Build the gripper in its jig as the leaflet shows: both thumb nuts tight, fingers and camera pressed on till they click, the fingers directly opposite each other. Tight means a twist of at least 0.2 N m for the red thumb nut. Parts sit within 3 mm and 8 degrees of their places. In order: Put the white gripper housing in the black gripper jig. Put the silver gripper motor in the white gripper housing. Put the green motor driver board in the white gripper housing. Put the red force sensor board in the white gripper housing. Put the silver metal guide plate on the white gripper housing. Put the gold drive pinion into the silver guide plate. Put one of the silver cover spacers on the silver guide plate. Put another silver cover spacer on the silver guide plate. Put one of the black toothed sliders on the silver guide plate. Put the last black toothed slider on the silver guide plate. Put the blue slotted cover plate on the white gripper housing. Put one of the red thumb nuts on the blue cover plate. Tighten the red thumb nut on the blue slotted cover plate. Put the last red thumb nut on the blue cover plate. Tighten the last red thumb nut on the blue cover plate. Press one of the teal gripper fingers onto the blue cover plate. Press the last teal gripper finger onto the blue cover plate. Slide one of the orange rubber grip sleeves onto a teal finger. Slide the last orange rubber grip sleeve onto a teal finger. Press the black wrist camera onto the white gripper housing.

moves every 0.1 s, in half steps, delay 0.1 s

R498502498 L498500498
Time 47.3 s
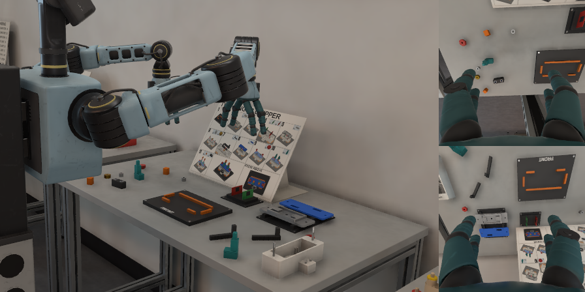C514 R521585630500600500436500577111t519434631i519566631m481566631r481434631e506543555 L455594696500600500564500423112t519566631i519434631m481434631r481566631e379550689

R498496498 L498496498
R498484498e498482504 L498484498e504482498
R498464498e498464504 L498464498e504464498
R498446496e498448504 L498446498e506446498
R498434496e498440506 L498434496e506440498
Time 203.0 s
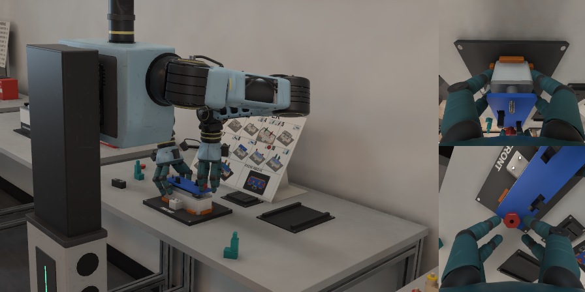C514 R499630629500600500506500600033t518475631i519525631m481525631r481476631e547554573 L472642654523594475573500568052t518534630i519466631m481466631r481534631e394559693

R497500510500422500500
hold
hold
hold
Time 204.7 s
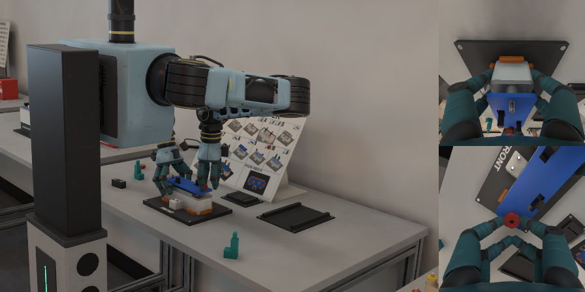C514 R499630628500600500527500596018t518482630i519518631m481505627r481495627e547555573 L472642654523594475573500568052t519534631i519466631m481466631r481534631e394559693

R484500479500654500500i500469484m500482490r500518490
R479502482500654500500t500519492i500470484m500483490
R477500486502652500500i500471485r500517490
R475502492502652500500t500518493i500471486m500484491r500516491
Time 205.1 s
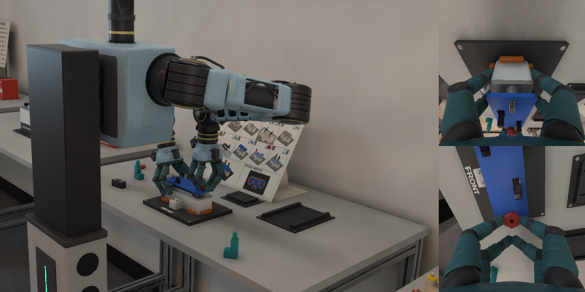C514 R496630625500600500593500536019t519482630i519518631m481506627r481495627e547560570 L472642654523594475573500568052t519534631i519466631m481466631r481534631e394559693

R474500496502652500500i500472486
R476500502500654502500t500517493m500485492
R477502506500654502500i500472487r500515492
R479502510500654500500i500473487
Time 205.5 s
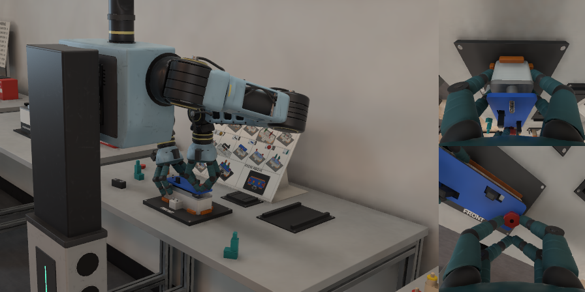C514 R492630625500600500590500457019t519482630i519518631m481506627r481495627e545565571 L472642654523594475573500568052t519534631i519466631m481466631r481534631e394559693

R483500515500650500500
R487500515502634500500
R491500513502612500500
R493500508502574500500
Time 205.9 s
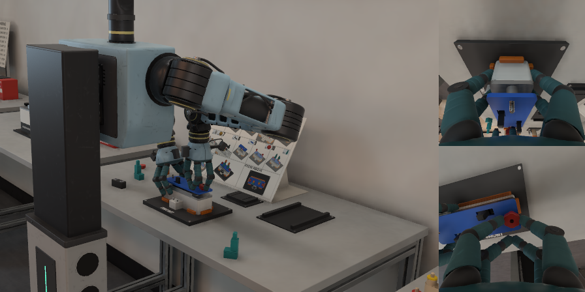C514 R490630628500600500537500407019t519482630i519518631m481506627r481495627e542570572 L472642654523594475573500568052t519534631i519466631m481466631r481534631e394559693

R496502504500542500500m500486492r500514492
hold
R498500498t500516494i501474488m500486493
hold
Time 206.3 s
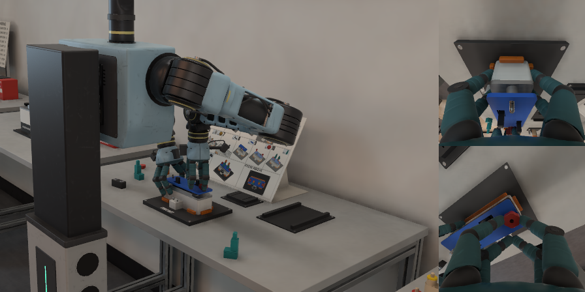C514 R490630628500600500520500402019t519482630i519518631m481506627r481495627e542571572 L472642654523594475573500568052t519534631i519466631m481466631r481534631e394559693

hold
R501500492502474500500t500512496i501480492m500489495r500511495
R503500488502444500500t500504499i500493498m500496498r500504498
R507500482500404500500t500499500i500501500m500501500r500499500
R511502481500376498500t500497500i500503500m500503500r500497500
